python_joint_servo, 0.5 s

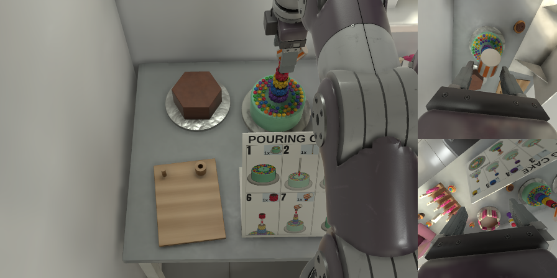R joints -20 15 27 118 0 20 54, 340 -87 307, 0 0 -100, 55 83 0, 94. L joints -13 61 14 57 0 47 93, 572 73 226, 0 0 -100, -99 17 0, 60. Torso joints 783. Base. Camera -1 359 1004, 47 -10 -87, -26 -97 -3
right.servo_j([-0.352, 0.258, 0.473, 2.063, 0.000, 0.350, 0.936])
right.gripper.move(0.094)
left.servo_j([-0.221, 1.063, 0.252, 1.001, 0.004, 0.826, 1.620])
left.gripper.move(0.060)
torso.move(0.783)
base.move(0.000, 0.000, 0.000)

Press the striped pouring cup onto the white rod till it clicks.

left.servo_j([-0.220, 0.841, 0.264, 1.150, 0.004, 0.889, 1.619])
